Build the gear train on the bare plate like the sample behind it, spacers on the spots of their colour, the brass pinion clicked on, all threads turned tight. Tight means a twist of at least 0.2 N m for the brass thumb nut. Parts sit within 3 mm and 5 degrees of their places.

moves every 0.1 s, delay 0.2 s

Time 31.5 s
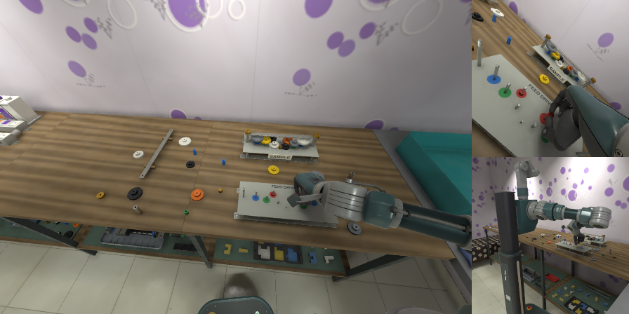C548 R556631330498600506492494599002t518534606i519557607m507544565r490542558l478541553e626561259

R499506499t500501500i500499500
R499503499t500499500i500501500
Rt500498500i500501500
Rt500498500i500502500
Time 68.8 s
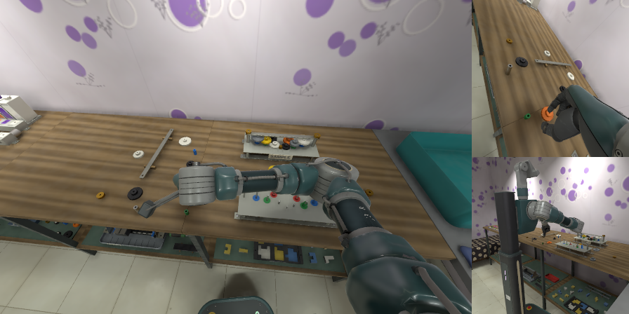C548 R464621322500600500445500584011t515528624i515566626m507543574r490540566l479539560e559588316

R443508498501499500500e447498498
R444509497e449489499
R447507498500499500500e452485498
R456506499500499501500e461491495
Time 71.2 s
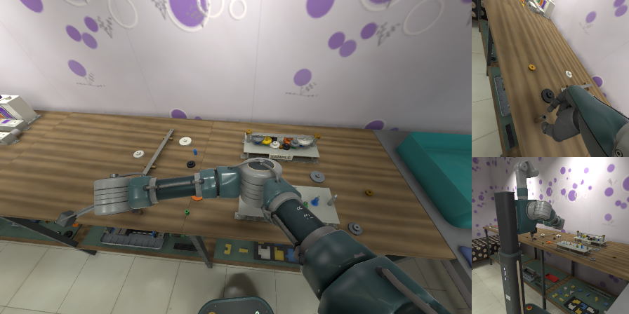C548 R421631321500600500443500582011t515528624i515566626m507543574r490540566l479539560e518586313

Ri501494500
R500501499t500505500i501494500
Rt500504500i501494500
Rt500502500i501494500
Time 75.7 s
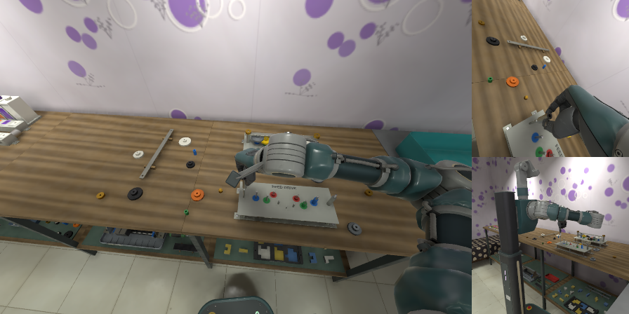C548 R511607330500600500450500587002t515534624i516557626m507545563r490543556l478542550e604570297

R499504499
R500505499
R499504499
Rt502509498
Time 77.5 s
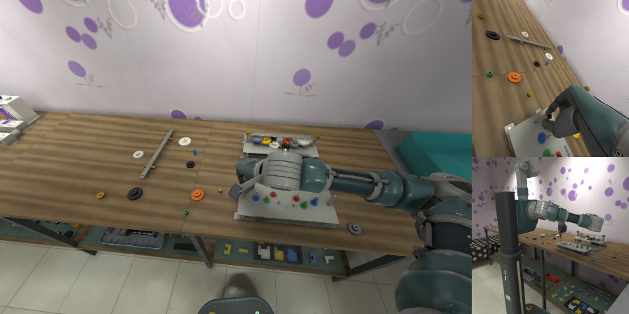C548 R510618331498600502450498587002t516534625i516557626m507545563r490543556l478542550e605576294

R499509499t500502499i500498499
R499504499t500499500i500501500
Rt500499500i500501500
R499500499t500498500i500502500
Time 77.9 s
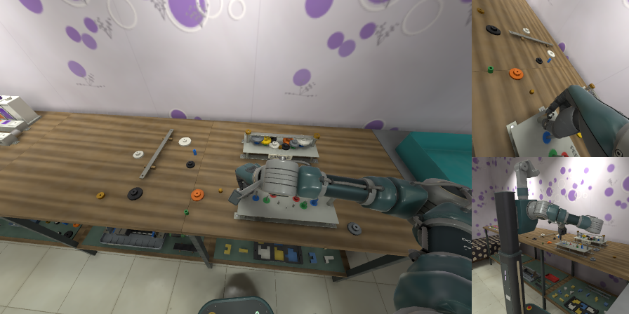C548 R510624331498600502450498587003t516533625i516558626m507545563r490543556l478542550e605578293

Rt500498500i500502500
Rt500495500i499506500m500500502r500499501l500499501
Rr500499502l501497503
Rt500497500m500499507r500498506l500499504
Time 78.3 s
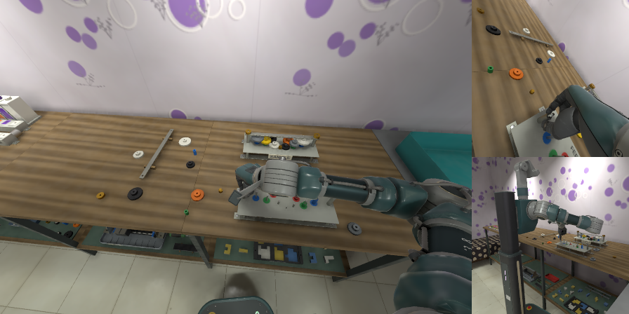C548 R510624331498600502450498587007t515530625i516561626m507545563r490543556l478542551e605579293

Rm500499504r500499504l501499503
Ri500500499m499499507r500499507l501500506
R499495499t500501499m499500505
R499487499t500501500m499500505r500499504
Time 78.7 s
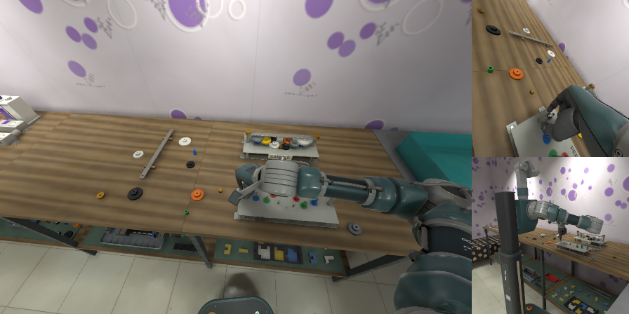C548 R510624331498600502450498587012t515528625i516565626m507544569r490541561l479540555e605579293

R492482497500501500500m500500502r500500502l500500502e496492509
R479483494500502500500i499500500m500500501e483496520
R464493492500503500500m500500501
R454506491499505499500
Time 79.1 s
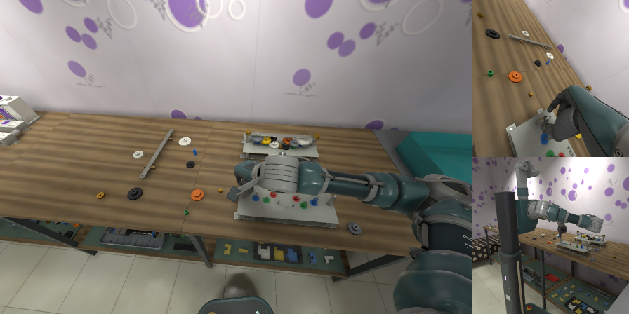C548 R509619330498600502451498587011t515528625i516565625m506543574r490540566l479539559e604577294

R450517490499506499500
R448521489499505499500
R449521488500505500500
R450521488500505500500e445521513
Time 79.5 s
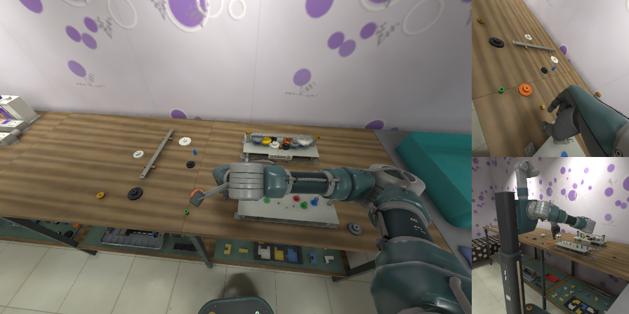C548 R488623326499600500457499591011t515529625i515565625m506543574r490541566l479539560e582586308

R452521489500505500500e446518509
R454519490500505499500e449515506
R461516491500504499500
R472511493
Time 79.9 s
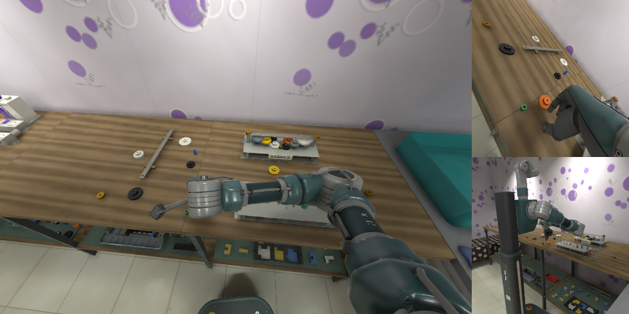C548 R471630323499600500463500593011t515529625i515565625m506543574r490541566l479539560e565592312

R484507496500501500500
hold
hold
hold
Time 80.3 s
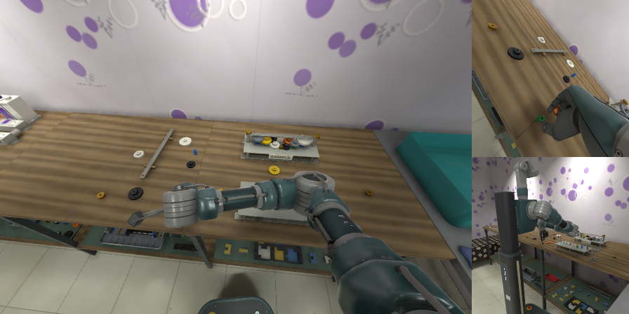C548 R462635321500600500466500594011t515529625i515565625m506543574r490541566l479539560e552596312

hold
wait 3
R498506499
R497513499
R498516499
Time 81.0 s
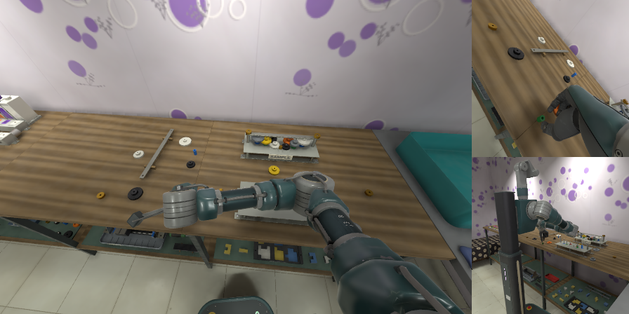C548 R462635321500600500466500594011t515529625i515565625m506543574r490541566l479539560e552597312

R499514499t499504499i500498500
R500509499t500506499i501496500
R499505499t500506500
Ri500495500
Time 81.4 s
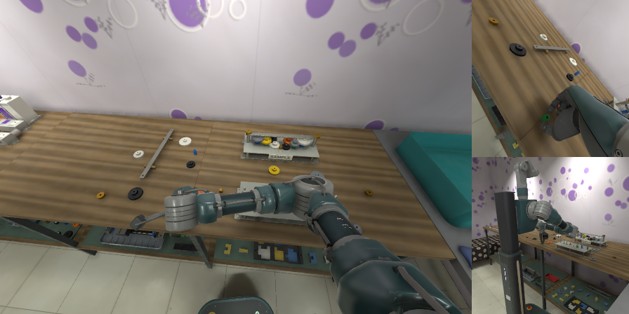C548 R461640321500600500466500594010t515529625i515565625m506543574r490541566l479539560e552599311

Rt500503500i500496500
Rt500504500i500496500
Rt500502499i500499499
Rt500506498i501495498m500500498r500500499l500500499
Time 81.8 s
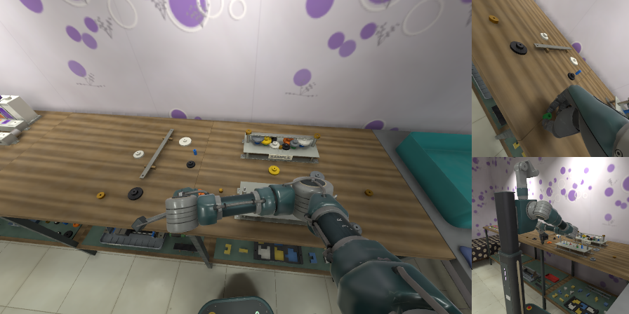C548 R461641321500600500466500594002t515534625i516561626m506543574r490541566l479539560e552599310

Rt500508497i501492497m500500497r500500497l501500497
hold
Rt501507498m500500497r500500497
Rm500500497r500500497l501500498
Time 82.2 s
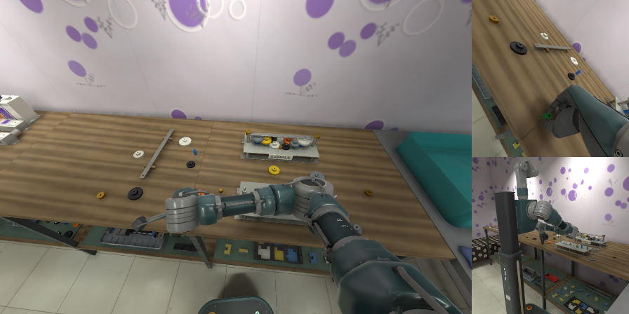C548 R461641321500600500466500594001t515536624i516560625m506544573r490541565l479539559e552599310

R500496499m500500497l500500498
R500490499m500500497r500500497l500500498
R499482499m500500497r500500497l500500498
R499475499e497489508
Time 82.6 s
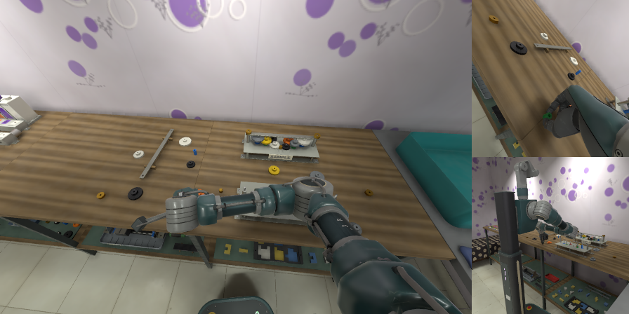C548 R461641321500600500466500594001t515536624i516559625m506544569r490540561l479539556e552599310

R499474499m500500497r500501497l500501498e496487508
R499478499e497489507
R499486499m500500497l500501498
hold
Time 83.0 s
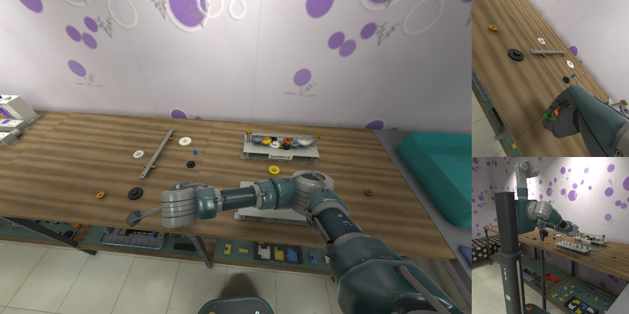C548 R461631321500600500466500594001t515536624i516559625m506544566r490541558l479540553e551595313

Rm500501498r500501499l500501499
hold
hold
Rr499501499 B501503499
B502511496
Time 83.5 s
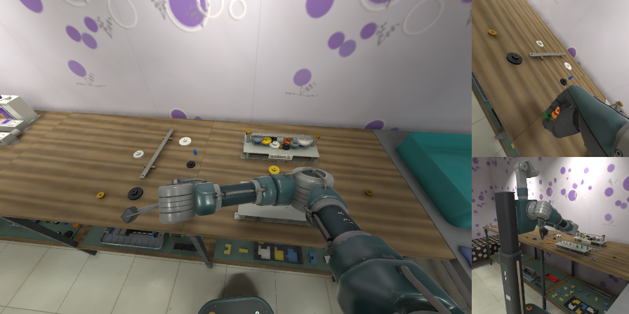C548 R461629321500600500466500594001t515536624i516559625m506545563r490542556l478541551e550594314

B505523492
R497500499 B509536487
B512547484
B514556480
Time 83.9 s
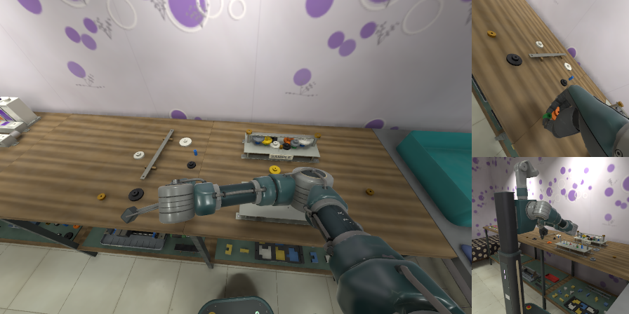C548 R460629321500600500466500594001t515536624i516559625m506545563r490543556l478541551e549594314

B515562478
B516565477
B516565477
B516563477
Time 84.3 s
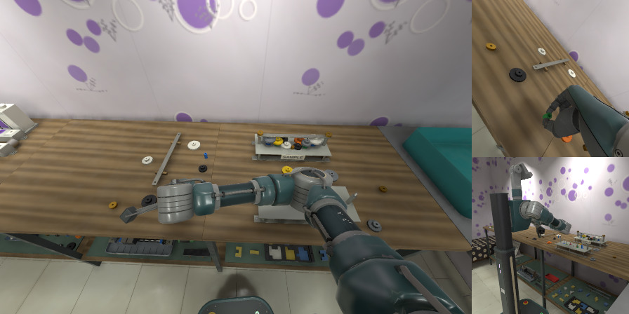C548 R461629321500600500466500594001t515536624i516559625m506545563r490543556l478541551e550594314

B515559478
B513552481
B510543485
B507532489
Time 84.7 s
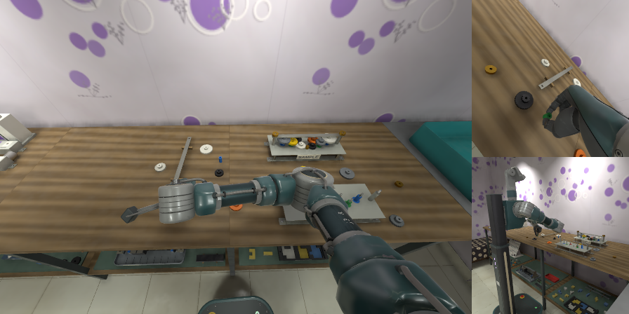C548 R461629321500600500466500594001t515536624i516559625m506545563r490543556l478541551e551594314

B504520493
hold
hold
hold
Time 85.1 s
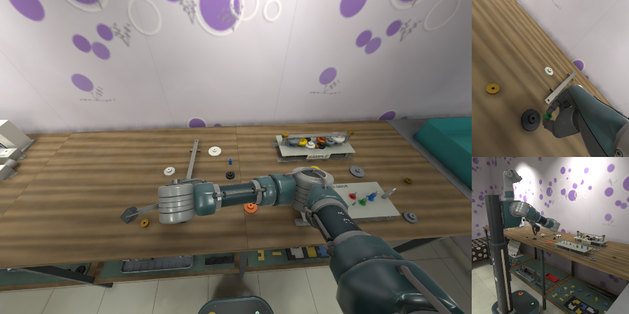C548 R462629320500600500466500594001t515536624i516559625m506545563r490543556l478541551e551594314

hold
hold
R500500499 B500500500
R508498499
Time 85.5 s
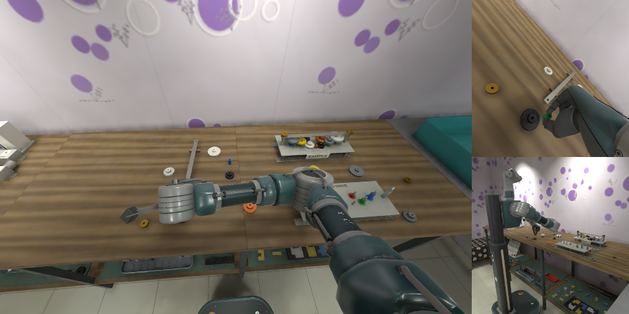C548 R461629321500600500466500594001t515536624i516559625m506545563r490543556l478541551e550594314

R518496500
R532494501
R543492501
R551490501e553489492
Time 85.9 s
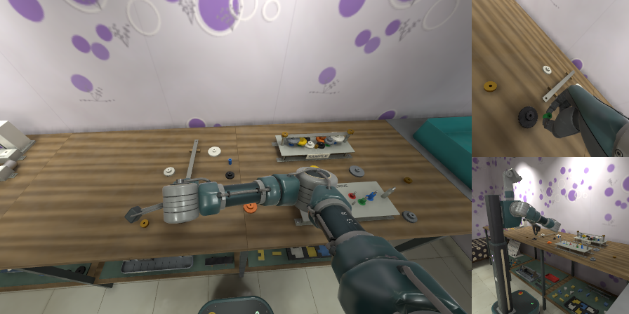C548 R465628321500600500466500594001t515536624i516559625m506545563r490543556l478541551e554594313

R554489501e557485488
R555489502e559482483
R554489501e559482477
R554489501e559479472
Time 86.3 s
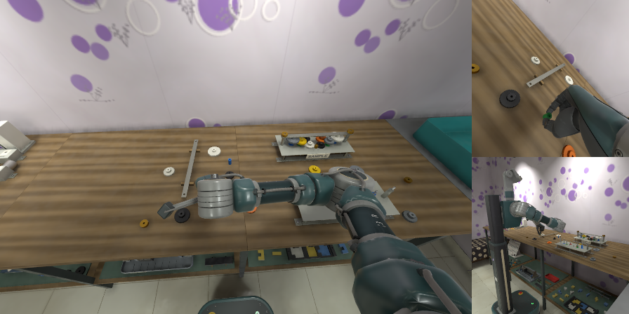C548 R484624322500600500466500594001t515536624i516559625m506545563r490543556l478541551e574590310

R554489501e558476466
R555489502500501500500e557473459
R555489502e554470453
R555490501e549467448
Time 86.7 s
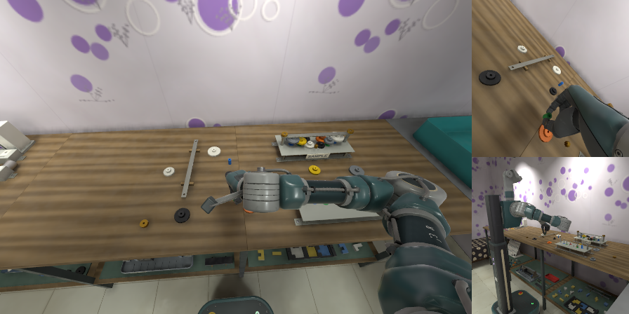C548 R506620322500600500466500594001t515536624i516559625m506545563r490543556l478541551e597582299

R554489501500500499500
R554489501
R554489502
R555489502
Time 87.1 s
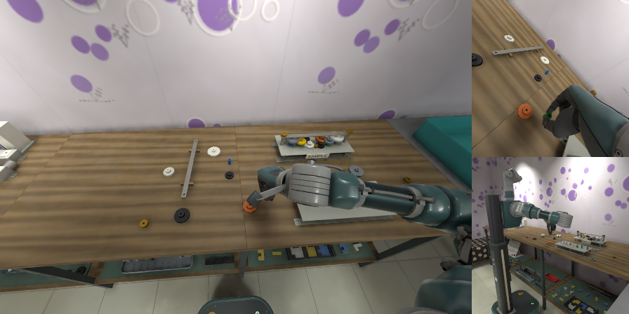C548 R528616323500600500467500594001t515536624i516559625m506545563r490543556l478541551e617569279

R555489502
R555489501
R554489501
R553492501501501500500
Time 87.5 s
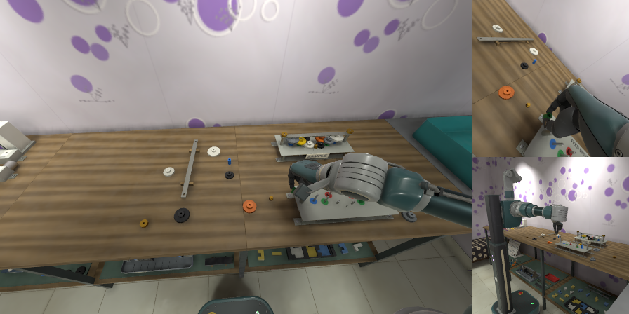C548 R551612325500600500467500594001t515536624i516559625m506545563r490543556l478541551e627555256

R550497502
R538512501
R523525501e500498491
R509529500
